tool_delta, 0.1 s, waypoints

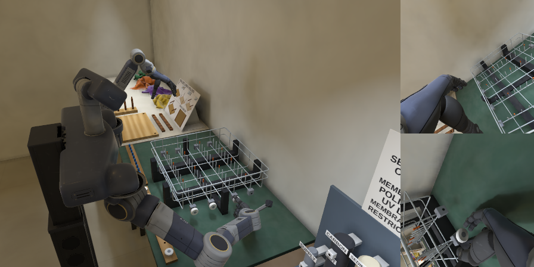R 176 908 1014, -38 1 92, 40 90 15, 46, tips 15 17 124, 24 78 126, 6 77 125, -10 41 63, -22 39 55. L -188 540 1407, 0 100 0, -92 0 -39, 96, tips 15 12 123, 21 -106 124, 4 -106 125, -13 -107 122, -28 -104 102. Base. Camera 986, 0 48 88, 100 0 0

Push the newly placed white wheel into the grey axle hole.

R500486498499499500501t500499500i499500500m500500500r500500502l501500503 L500500500500500500500 B500500500
